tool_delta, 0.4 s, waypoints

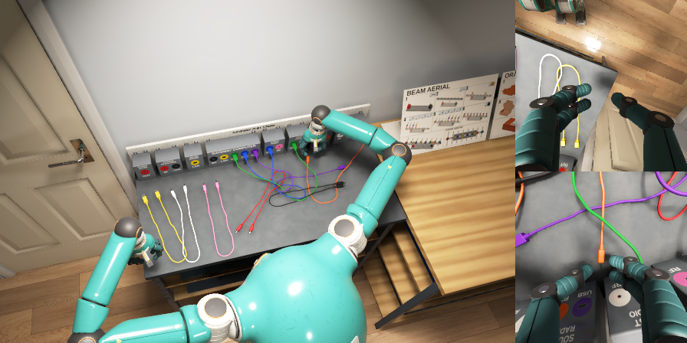R 244 1316 914, -3 100 1, -100 -3 1, 21, tips 0 -20 145, 12 19 147, -12 18 147. L -335 1237 430, 0 100 1, -85 1 -53, 27, tips 0 23 146, 12 -21 147, -12 -21 147. Base. Camera 1384, 2 85 53, 100 -2 0

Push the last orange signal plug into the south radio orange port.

R501498545500500501499t500500500i500500500m500500500 L500500500500500500501t500501500i500500500m500500500 B500500500
